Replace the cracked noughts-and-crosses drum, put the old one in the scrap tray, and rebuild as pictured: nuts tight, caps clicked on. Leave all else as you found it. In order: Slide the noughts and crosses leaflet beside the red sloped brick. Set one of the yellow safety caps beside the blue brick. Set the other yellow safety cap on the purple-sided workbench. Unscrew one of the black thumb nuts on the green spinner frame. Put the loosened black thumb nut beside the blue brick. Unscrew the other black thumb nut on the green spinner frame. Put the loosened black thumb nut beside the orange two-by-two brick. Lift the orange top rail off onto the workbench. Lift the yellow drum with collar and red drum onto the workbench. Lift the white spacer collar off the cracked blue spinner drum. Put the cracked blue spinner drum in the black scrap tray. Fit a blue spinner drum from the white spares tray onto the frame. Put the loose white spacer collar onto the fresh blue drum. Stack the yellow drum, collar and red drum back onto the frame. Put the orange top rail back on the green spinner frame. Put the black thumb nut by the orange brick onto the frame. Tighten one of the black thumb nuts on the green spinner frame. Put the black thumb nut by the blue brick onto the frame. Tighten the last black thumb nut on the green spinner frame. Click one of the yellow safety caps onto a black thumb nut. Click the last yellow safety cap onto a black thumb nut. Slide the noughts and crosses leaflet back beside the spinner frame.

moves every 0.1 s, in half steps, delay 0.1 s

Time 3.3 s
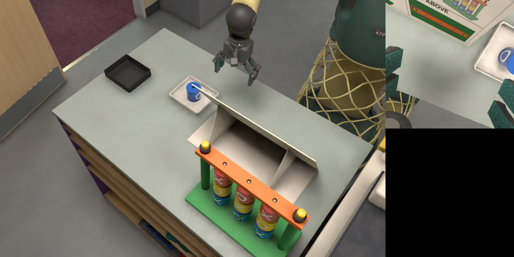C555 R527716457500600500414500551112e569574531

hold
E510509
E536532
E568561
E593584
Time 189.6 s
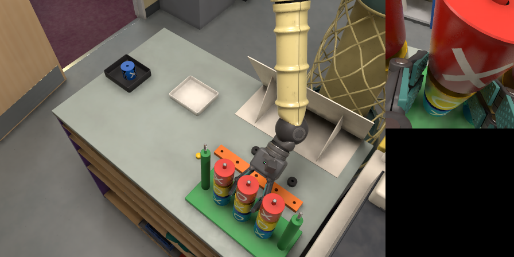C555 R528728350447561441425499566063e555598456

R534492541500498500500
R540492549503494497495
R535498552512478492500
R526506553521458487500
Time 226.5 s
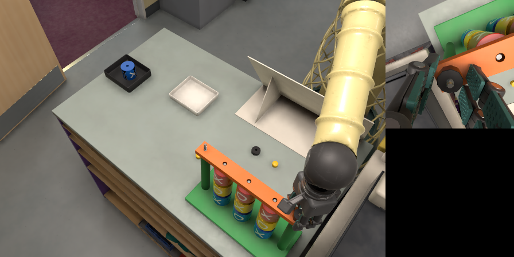C555 R554694324499600500472500596037e594609435

R500498500500394500500
R500498500500394500500
R500500500500394500500
R500500500500394500500
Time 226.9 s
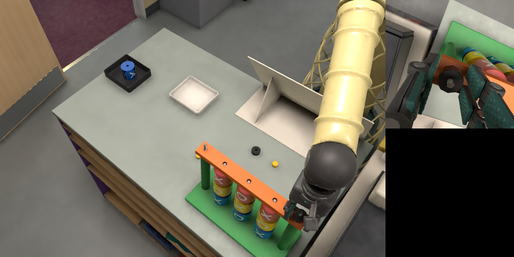C555 R554694324500600500412500548037e591609436

R502500501500396500500
R502498501500394500500
R500498500500394500500
R500500500500394500500
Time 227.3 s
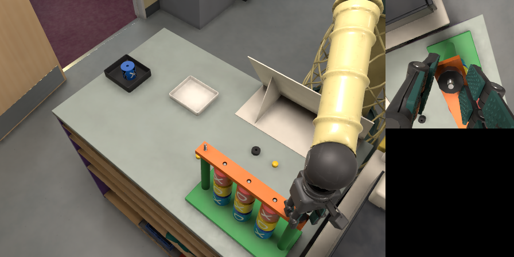C555 R555694324500600500405500470037e589609436

R500500500500394500500
R500500500500396500500
R502498501500396500500
R502498501500394500500
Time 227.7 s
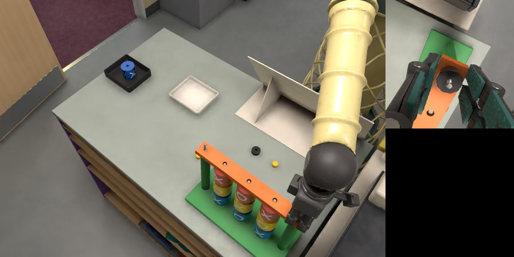C555 R554694324500600500455500411037e588611437

R500498500500394500500
R500500500500394500500
R500500500498402499500
R500498500498416499500
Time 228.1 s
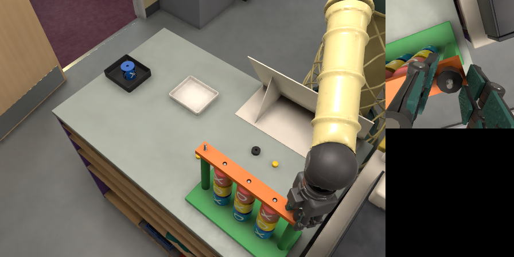C555 R555694324499600500532501405037e586611437

R500498500500444500500
R500500500500474500500
hold
hold
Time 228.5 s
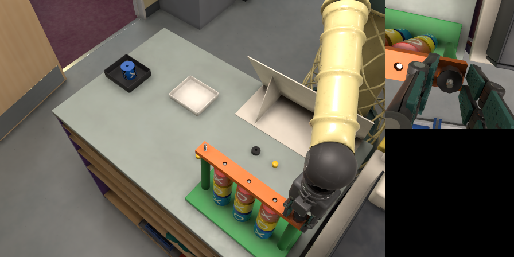C555 R555694324500600500569500428037e585611438

R502498501
hold
hold
hold
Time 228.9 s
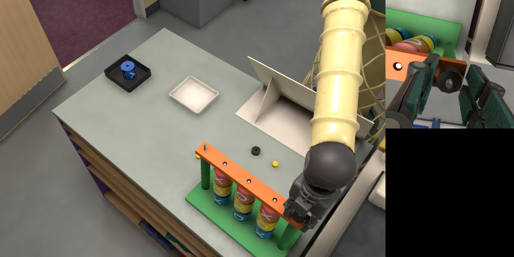C555 R555694324500600500569500428037e585611438

R500500500500500500462
hold
hold
hold
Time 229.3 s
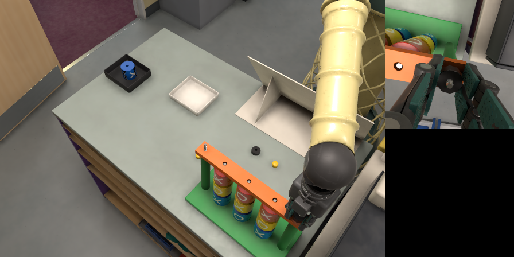C555 R554694324500600500569500428027e584611438

R500498500500506500500
R500500500500530500500
R500500500499556502500
R501500498500582500500
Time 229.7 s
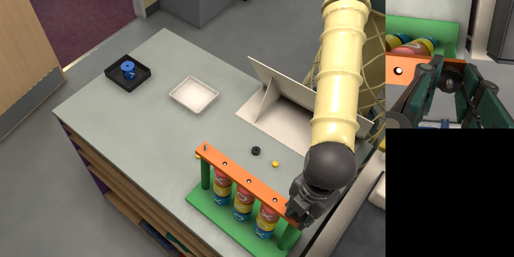C555 R555694324500600500557500418026e585611438

R501500498500598500500
R501500498500604500500
R500500500500606500500
R500500500500606500500
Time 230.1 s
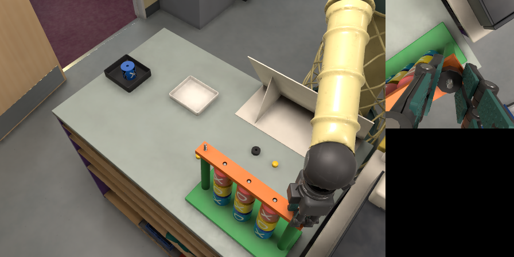C555 R554694324500600500488500401026e586610437

R500500500500606500500
R502500501500606500500
R502500501500606500500
R502500501500606500500
